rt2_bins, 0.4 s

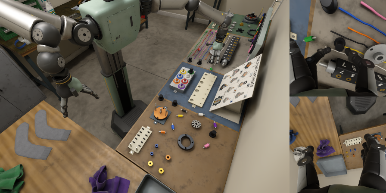R 325 -454 1268, 0 0 -100, 0 100 0, 126, tips 0 -75 145, 23 74 147, 0 74 147, -23 74 147. L 485 660 945, 2 -5 -100, -49 87 -6, 35, tips 0 28 145, 23 -102 130, 0 -25 147, -23 -102 130. Base. Camera 822 -515 1789, -46 42 -78, 73 68 -6

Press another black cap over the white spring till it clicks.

0 128 128 128 128 128 128 0 128 128 128 128 128 128 128 128 128 128 128 128 128 130 128 128 128 128 182 128 128 128 128 128 128 128 128 128 128 128 128 128 128 128
